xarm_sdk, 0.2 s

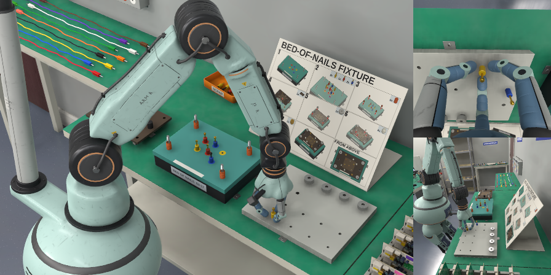R 295 -270 834, 0 0 -100, 49 87 0, 22, tips 0 -19 146, 17 10 146, -16 10 146. Base. Camera -673 -949 2081, 56 52 -64, 65 -76 -5
arm.set_servo_cartesian([294.9, -269.7, 834.5, -179.9, -0.1, 150.5])
arm.set_gripper_position(131)
arm.move_thumb(0.0, -18.7, 146.4)
arm.move_index(16.7, 9.6, 146.4)
arm.move_middle(-16.4, 9.6, 146.1)
base.move(0.0, 0.0, 0.0)

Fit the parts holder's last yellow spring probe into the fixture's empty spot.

arm.set_servo_cartesian([294.9, -269.5, 834.6, -179.9, -0.1, 150.5])
arm.set_gripper_position(100)
arm.move_thumb(0.0, -13.7, 146.4)
arm.move_index(12.7, 7.6, 146.4)
arm.move_middle(-13.3, 7.6, 146.1)
base.move(-0.2, 0.0, 0.0)
